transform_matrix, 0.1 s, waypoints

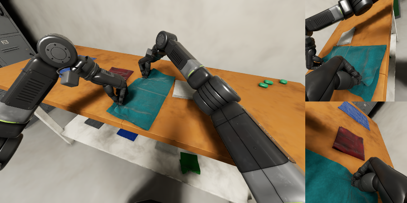R 750 -75 898, 0 0 -100, 69 72 0, 0, tips 14 41 126, 20 52 126, 3 46 125, -12 46 122, -28 49 109. L 519 53 923, 0 0 -100, -26 97 0, 0, tips 12 -42 125, 22 -49 125, 3 -52 126, -13 -46 122, -27 -49 109. Head -10 30. Camera 206 -15 1212, 71 -15 -69, -16 -99 4
right matrix: -0.721 0.693 -0.001 0.750 0.693 0.721 -0.001 -0.075 0.000 -0.001 -1.000 0.898; gripper: 0.000; thumb: 0.014 0.041 0.126; index: 0.020 0.052 0.126; middle: 0.003 0.046 0.125; ring: -0.012 0.046 0.122; little: -0.028 0.049 0.109
left matrix: -0.966 -0.257 -0.001 0.519 -0.257 0.966 -0.003 0.053 0.002 -0.003 -1.000 0.923; gripper: 0.000; thumb: 0.012 -0.042 0.125; index: 0.022 -0.049 0.125; middle: 0.003 -0.052 0.126; ring: -0.013 -0.046 0.122; little: -0.027 -0.049 0.109
head: -0.171 0.519

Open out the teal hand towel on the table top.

right matrix: -0.718 0.696 -0.001 0.750 0.696 0.718 0.000 -0.075 0.001 -0.001 -1.000 0.897; thumb: 0.020 0.077 0.107; index: 0.019 0.031 0.117; middle: 0.005 0.038 0.121
left matrix: -0.966 -0.258 -0.001 0.519 -0.258 0.966 -0.003 0.054 0.002 -0.002 -1.000 0.923; thumb: 0.019 -0.078 0.108; index: 0.019 -0.031 0.117; middle: 0.005 -0.041 0.121; little: -0.028 -0.050 0.109
head: -0.173 0.519
